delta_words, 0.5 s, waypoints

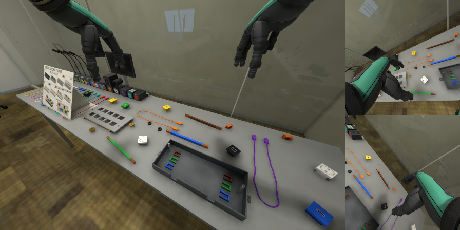R 194 88 324, 0 100 0, 16 0 99, 83, tips 15 -3 124, 23 93 126, 6 97 125, -10 40 66, -22 39 60. L -170 89 318, 0 100 0, -20 0 -98, 83, tips 15 3 124, 24 -93 126, 6 -97 125, -10 -40 66, -22 -39 60. Base. Head 5 29. Camera 1279, -1 61 79, 100 2 0

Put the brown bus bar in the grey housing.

R left 8 down 111 away 105 cw 13 close 43t500523500i500478500m500477500r500500500l500500500 L left 60 down 140 away 18 cw 18 close 43t500477500i500523500m500523500r500500500l500500500 B500500500
